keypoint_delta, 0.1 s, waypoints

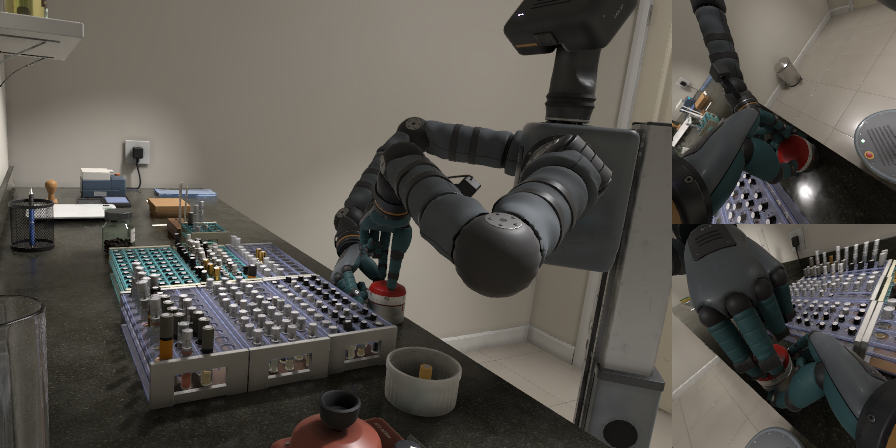R 100 313 854, 61 59 -53, -66 -1 -75, 36, tips 15 12 124, 15 81 125, 6 44 67, -9 40 59, -21 39 54. L 110 257 848, -1 100 0, 1 0 -100, 38, tips 15 -20 125, 23 -73 126, 6 -74 125, -10 -40 66, -21 -39 60. Camera 332, 2 20 98, 100 -8 0

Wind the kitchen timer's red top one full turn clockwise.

R502500501489500486507499509t501523497i502477496m500500497r500500499l500501498 L502514498499500496499500505t500500500i500500500m500499500r500500501l500501501
